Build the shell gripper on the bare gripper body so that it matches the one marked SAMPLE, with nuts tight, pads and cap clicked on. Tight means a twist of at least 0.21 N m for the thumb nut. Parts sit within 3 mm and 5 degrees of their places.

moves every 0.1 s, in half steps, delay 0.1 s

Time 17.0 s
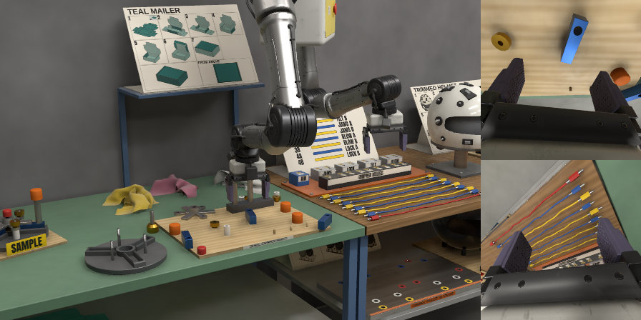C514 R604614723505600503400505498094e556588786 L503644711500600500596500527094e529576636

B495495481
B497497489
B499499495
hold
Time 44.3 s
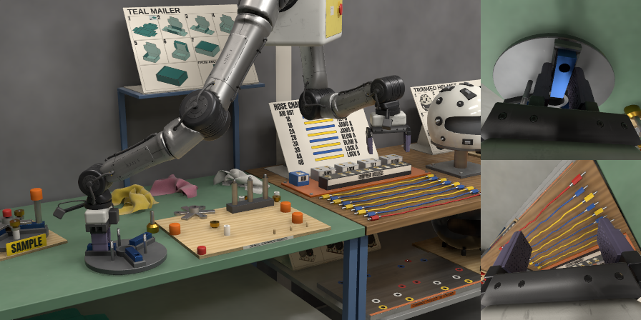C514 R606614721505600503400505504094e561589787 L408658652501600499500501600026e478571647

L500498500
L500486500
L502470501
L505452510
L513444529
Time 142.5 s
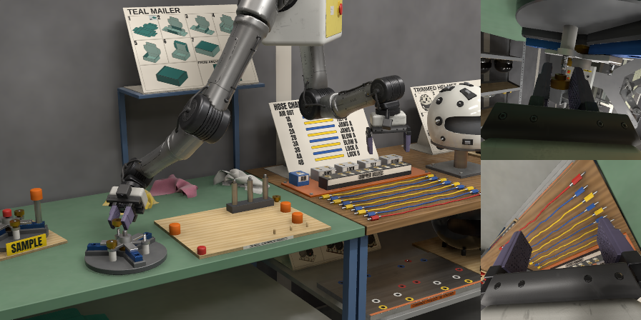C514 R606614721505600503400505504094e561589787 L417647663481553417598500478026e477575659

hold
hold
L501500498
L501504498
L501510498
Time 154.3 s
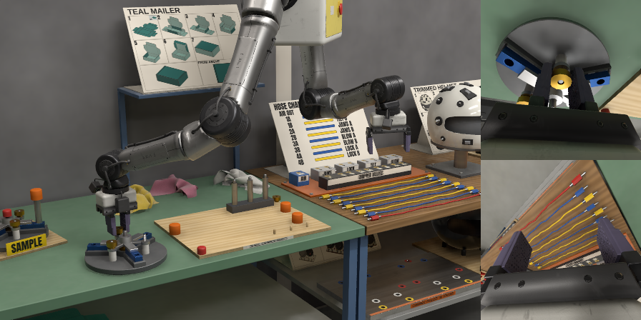C514 R606614721505600503400505504094e561589787 L417652663500600500588500548026e490574644

L499498502500614500500
L499498502500614500500
L499498502501614498500
L499498502501614498500
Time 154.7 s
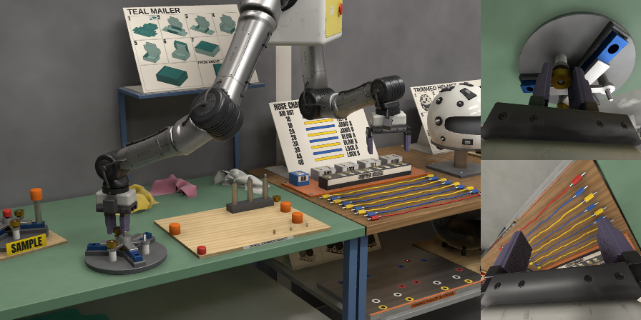C514 R606614721505600503400505504094e561589787 L417652663500600500594500467026e485568637

L499498502500614500500
L499498502500614500500
L499498502501614498500
L499498502501614498500e486482489
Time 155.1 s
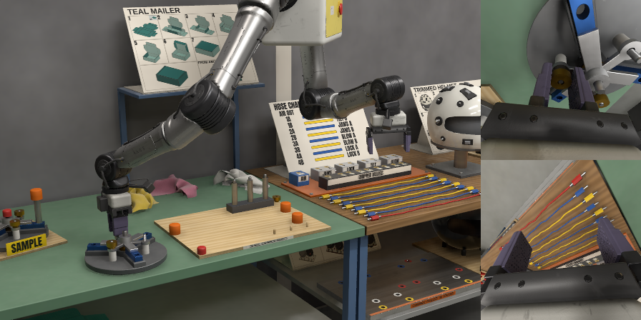C514 R606614721505600503400505504094e561589787 L417652663500600500539500408026e480563634

L500498500502608501514
L500498500502568501508
L500498500500526500500
hold
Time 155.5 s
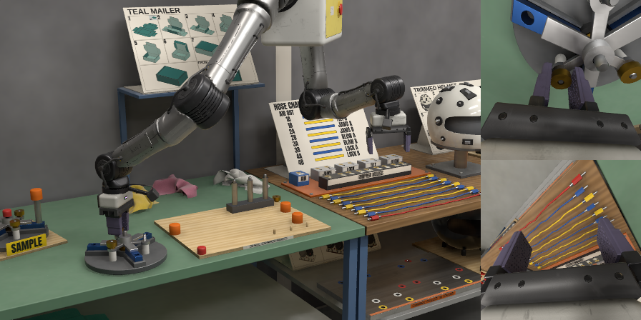C514 R606614721505600503400505504094e561589787 L417652663500600500470500405026e478560632

L500498500
hold
hold
hold
L500500500500452500500
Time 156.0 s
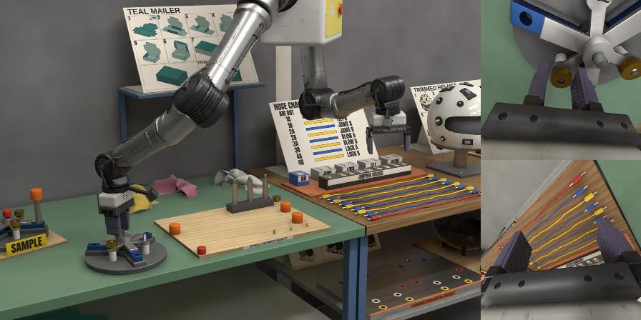C514 R606614721505600503400505504094e561589787 L417651663500600500468500405034e477560631

L500500500500406500500
L502502501501388498500
L500500500500386500500
L500500500498386499500
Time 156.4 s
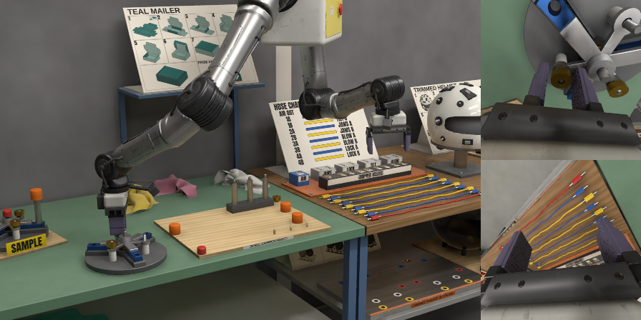C514 R606614721505600503400505504094e561589787 L417651663500600501521500402034e480562633

L500500500498386499500
L500502500500386500500e526526523
L500500500499386502500
L503502499498386499500
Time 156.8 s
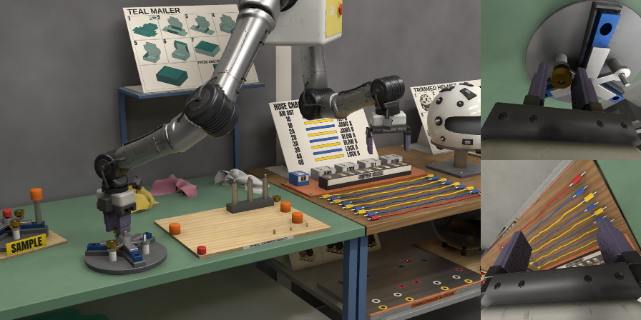C514 R606614721505600503400505504094e561589787 L417651663500600501587500450034e484567636

L500500500498386499500
L500500500500386500500
L499500502500386500500
L500500500500386500500
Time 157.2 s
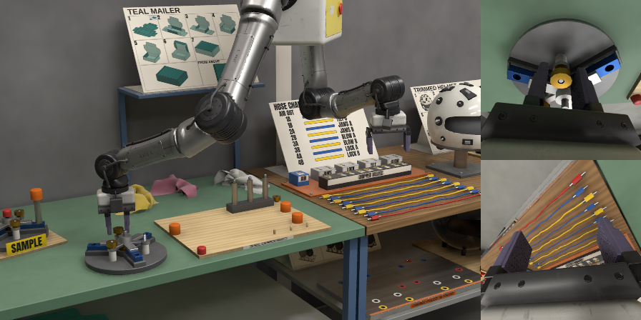C514 R606614721505600503400505504094e561588787 L417651663500600500595499531034e489572641

L500500500498386499500
L500500500498386499500e519530545
L499502502498386499500
L502502501500388500500
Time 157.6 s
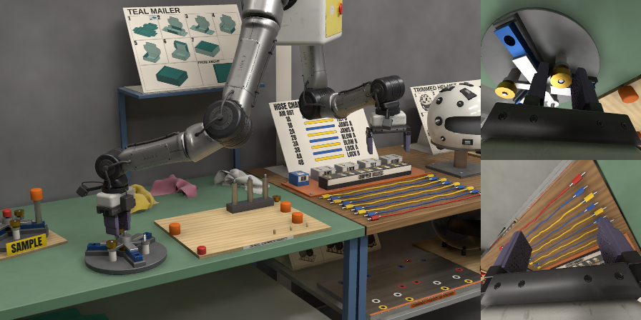C514 R606614721505600503400505504094e561588787 L417651663501600500540499592034e493578649

L500500500499386502500
L500500500497386501500
L499500502498386499500
L499500502500386500500
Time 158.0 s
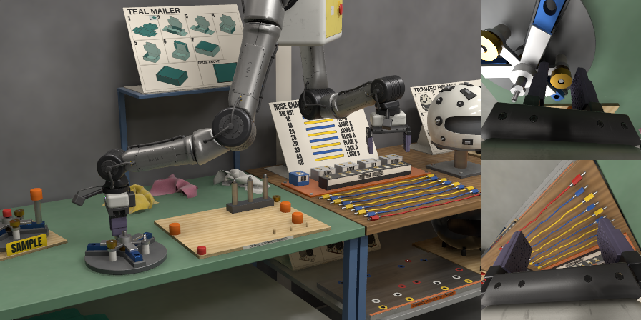C514 R606614721505600503400505504094e561589787 L417651663500600500459500591034e496583660

L500500500500388500500
L500500500498388499500
L500500500498386499500
L500500500498386499500
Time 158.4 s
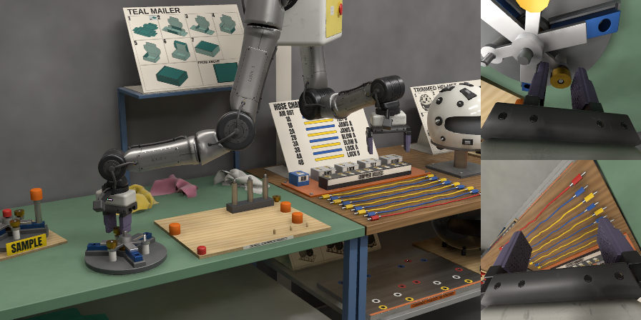C514 R606614721505600503400505504094e561589787 L417651663501600501405500531034e496586672

L500500500497386501500
L500500500497386501500
L499500502500386500500
L497498501500386500500
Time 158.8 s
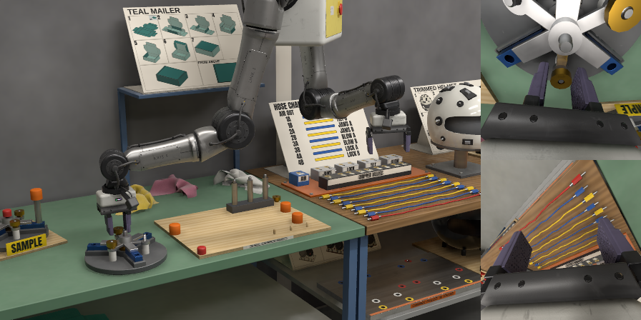C514 R606614721505600503400505504094e561589787 L417651663500600500413500450034e493586685

L500498500498394499500
L500500500498432499500
hold
hold
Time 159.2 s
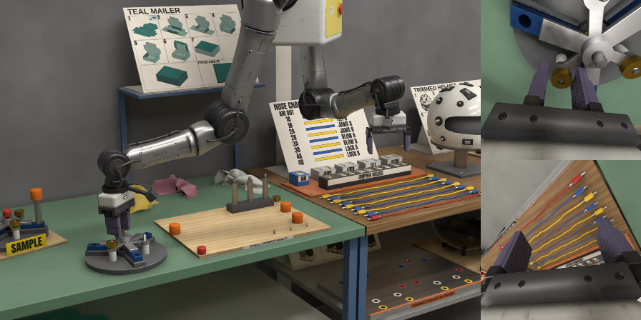C514 R606614722505600503400505504094e561589787 L417651663501600501467501406034e489585695

L500500500500502500485
L499500502500500500500
hold
hold
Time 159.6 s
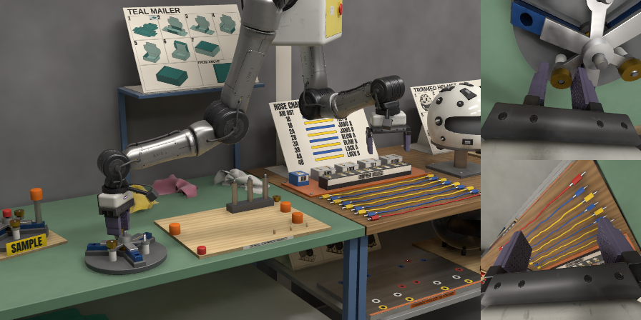C514 R606614721505600503400505504094e561589787 L417651663501600500468501405034e489585695

hold
hold
L500500500500508500500
L500500500500548500491e514506473
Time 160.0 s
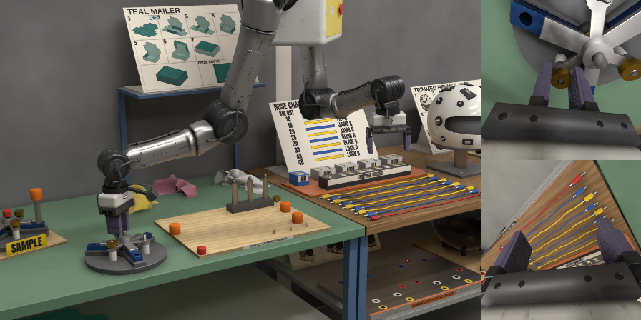C514 R606614721505600503400505504094e561589787 L417651663501600500468501405026e489585695

L500500500500590500500
L500500500500610500500
L500500500502614501500
L500498500502614501500
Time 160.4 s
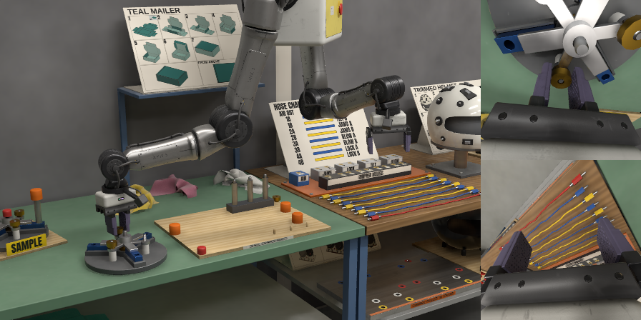C514 R606614721505600503400505504094e561589787 L417651663501600500418501443026e492586688

L500498500500614500500e515500437
L500498500500614500500
L500498500502614501500
L500498500500614500500
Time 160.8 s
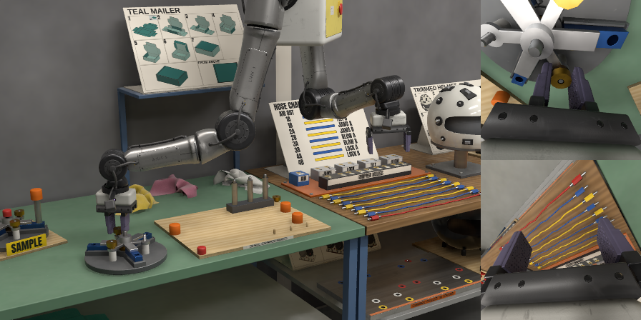C514 R606614721505600503400505504094e561589787 L417652663500600500403500523026e495586675

L500498500500614500500
L500498500500614500500
L500498500500614500500
L499498502501614498500
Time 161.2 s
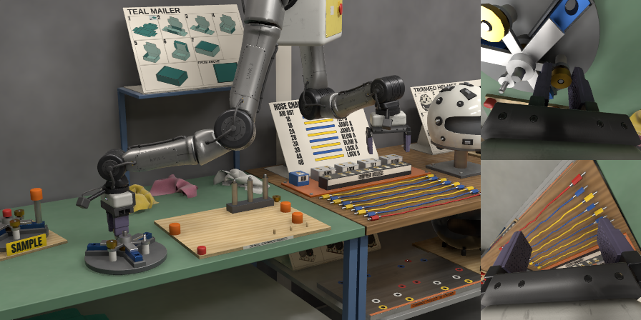C514 R606614721505600503400505504094e561589787 L417652663500600500452500588026e496584663

L499498502501614498500
L499498502502614501500
L499498502502614501500
L499498502501614498500
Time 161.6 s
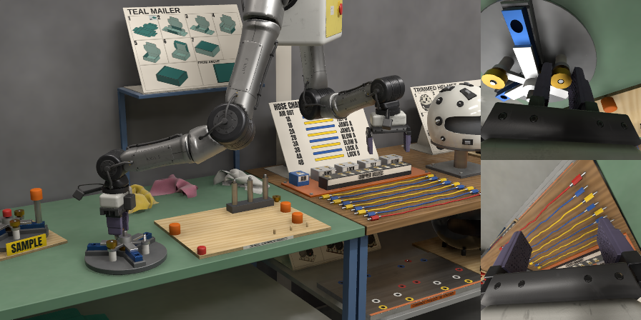C514 R606614721505600503400505504094e561589787 L417652663500600500533500594026e494579652

L499498502501614498500
L499498502501612498500
L499498502500614500500
L499498502503614499500
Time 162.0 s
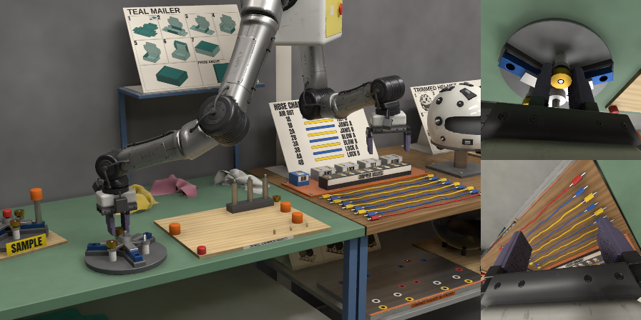C514 R606614721505600503400505504094e561589787 L417652663500600500592500539026e490574643

L499498502501614498500
L499498502500614500500
L499498502500614500500
L499498502500614500500
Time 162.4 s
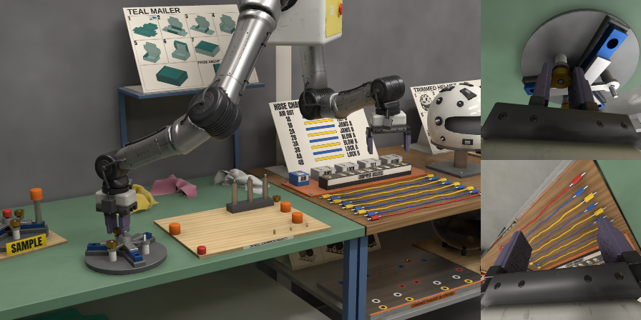C514 R606614721505600503400505504094e561589787 L417652663500600500590500457026e485568637

L499498502500614500500
L499498502500614500500
L501498503501614498500e486482489
L502498501501614498500
